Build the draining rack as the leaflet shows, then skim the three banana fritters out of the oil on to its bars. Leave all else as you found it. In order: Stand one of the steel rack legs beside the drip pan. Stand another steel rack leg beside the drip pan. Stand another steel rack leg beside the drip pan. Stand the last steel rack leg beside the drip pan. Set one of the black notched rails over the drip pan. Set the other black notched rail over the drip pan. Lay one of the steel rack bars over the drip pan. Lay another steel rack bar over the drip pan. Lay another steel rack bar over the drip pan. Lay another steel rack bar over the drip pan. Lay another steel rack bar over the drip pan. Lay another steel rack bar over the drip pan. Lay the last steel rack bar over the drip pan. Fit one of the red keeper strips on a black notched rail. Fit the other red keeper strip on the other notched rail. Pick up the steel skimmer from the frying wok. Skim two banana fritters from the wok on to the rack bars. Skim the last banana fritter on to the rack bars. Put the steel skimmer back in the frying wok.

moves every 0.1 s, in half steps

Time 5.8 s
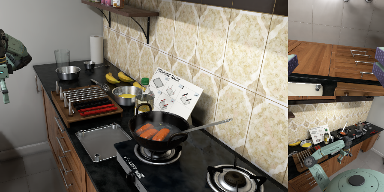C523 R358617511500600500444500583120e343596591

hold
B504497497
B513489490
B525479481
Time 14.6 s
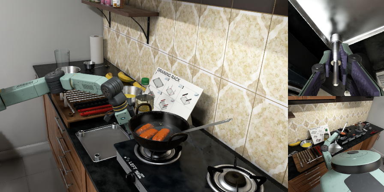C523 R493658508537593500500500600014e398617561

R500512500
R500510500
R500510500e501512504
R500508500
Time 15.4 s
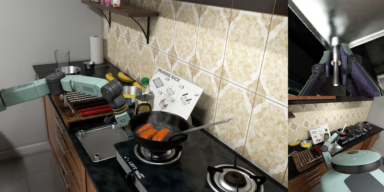C523 R493660508538593500500500600016e398619561

hold
hold
hold
hold
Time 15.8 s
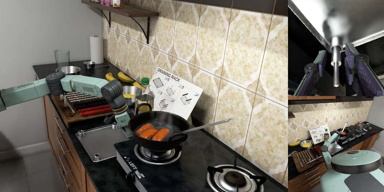C523 R493660508537593500500500600032e398619561

R500492500
R500466500
R500432500500500500508
R498394501
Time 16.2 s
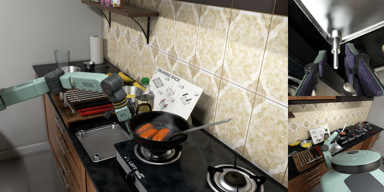C523 R493651508537593500500500600033e398616560

R488374503
R451392506501496502500
R411426515499492503500
R380464523500490504500
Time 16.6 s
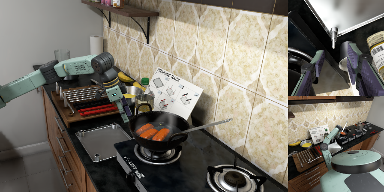C523 R480631510537593501496500600040e393605562

R365488527500490504500
R356502526500490506500
R356504528500490506500e440492583
R357504535498488507500
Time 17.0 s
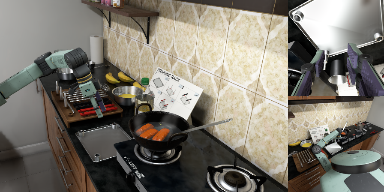C523 R452631515535594504489500599040e381601581

R359502545498488507500
R365502561499486509500
R375502577499484509500
R389504595497482510500
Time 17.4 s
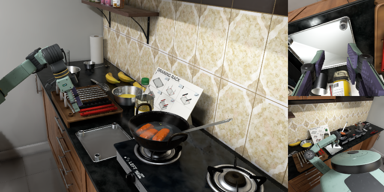C523 R425631528532595506479500598040e365600597

R403504609497482510500
R416504621498482511500
R426502630498482511500e381522559
R435502631497482510500e374514547
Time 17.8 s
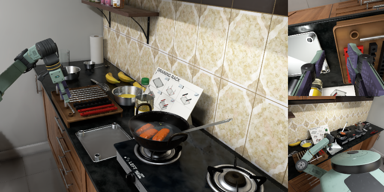C523 R409631553525596508467501595040e343606611

R438502632498480507500e362500532
R441502628498480507500e371502521
R445502616498482507500e383496507
R459500587500488506500e411490498
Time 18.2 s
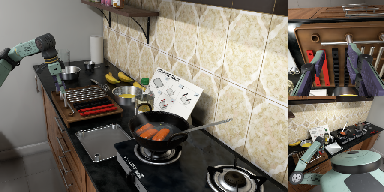C523 R397631578520598509456501590040e317607616

R472500560500492504500e442490495
R486500531
hold
hold
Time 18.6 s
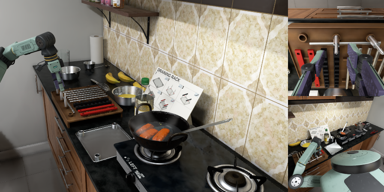C523 R395631583519598509454501589040e309606616

R500504500503500501490
R505524502
R510548505
R516574507500498500500
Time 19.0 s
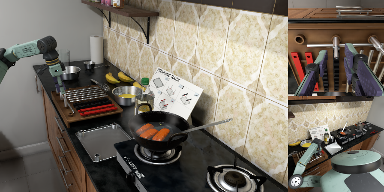C523 R396638584518598510454499589030e310607616

R516584509
R514572508
R509552505
R503526503
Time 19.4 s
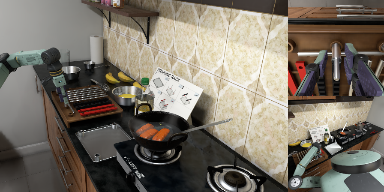C523 R399651585518598510453499588030e310614619

hold
hold
R500500500500500500478
hold
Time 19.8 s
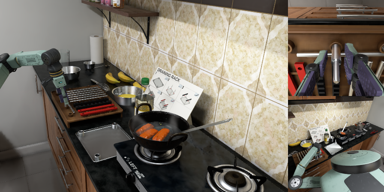C523 R399651585518598510453499588028e310615619

hold
hold
hold
hold
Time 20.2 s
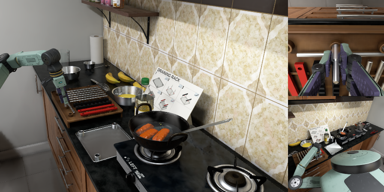C523 R399651585518598510453499588015e310615619

hold
hold
hold
hold
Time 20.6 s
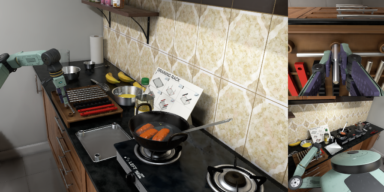C523 R399651585518598510453499588014e310615619

R500474500
R504448499
R518424491
R540420482
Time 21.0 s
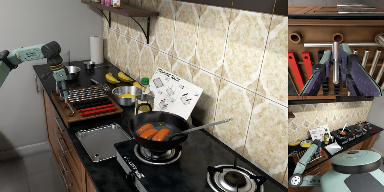C523 R401640584518598510453500588014e312610618

R574446465500498500500
R603478451
R619500443502498499500
R620502444
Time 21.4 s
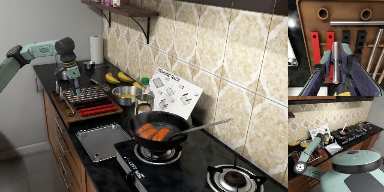C523 R422635575517598511452499588014e333602612

R619500443501498497500
R617500443
R619502443
R619504443501498497500
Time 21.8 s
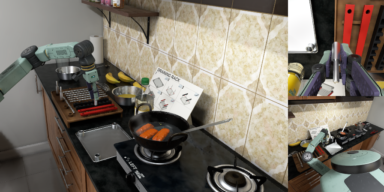C523 R446635563516598511451499587014e357599601

R614516447
R603532451
R579558465
R553574477
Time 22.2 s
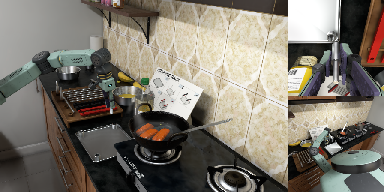C523 R465643554517598512450498587014e375602588

R526572490
R509554496
R502530499
hold
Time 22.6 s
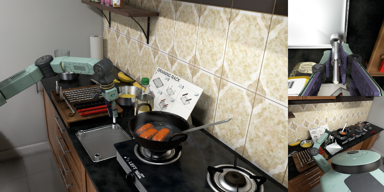C523 R467652553518598512450499587014e378607589

hold
hold
hold
hold
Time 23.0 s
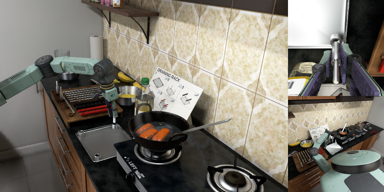C523 R467652553518598511450499587014e378607589

R498500501
hold
hold
hold
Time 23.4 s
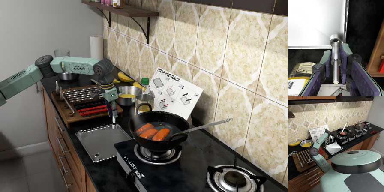C523 R467652553518598511450499587014e378607589

R501504502
R503508501497498499500
R503510501
R502510499
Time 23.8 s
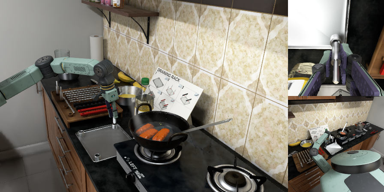C523 R467654553518598510449500586014e378608590

R500510500
R500508500
R500508500
R500508500
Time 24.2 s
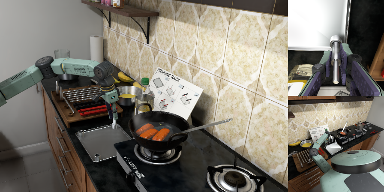C523 R467656553518598510449500586014e378609590

R500510500
R500510500
R500510500
R500510500
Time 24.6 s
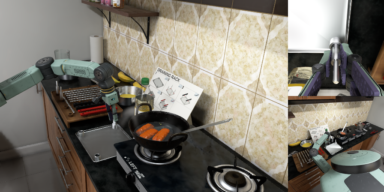C523 R467658553518598511450500586014e378610590

R500510500
R500510500
R500510500
R500510500
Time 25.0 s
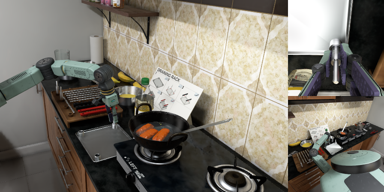C523 R467660553518598511450500586014e378611591

hold
hold
R500502500500500500517
hold
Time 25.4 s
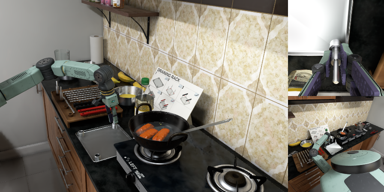C523 R467661553518598511450500586016e378611591

hold
hold
hold
hold
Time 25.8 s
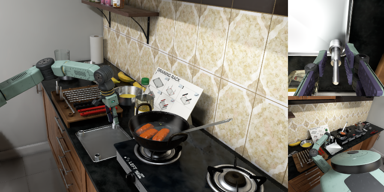C523 R467661553518598511450500586031e378611591

R500498500
R500476500
R500446500500500500508
R500408500
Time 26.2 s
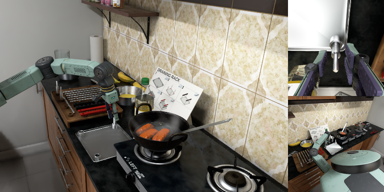C523 R467654554518598511449500586033e378609590

R498380501
R476384516500502500500
R443406535
R412448556
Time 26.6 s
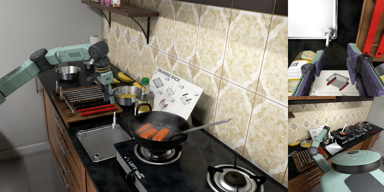C523 R459632558519598510450500587039e373599589

R393478568
R385498573498502501500
R380504577
R380502577
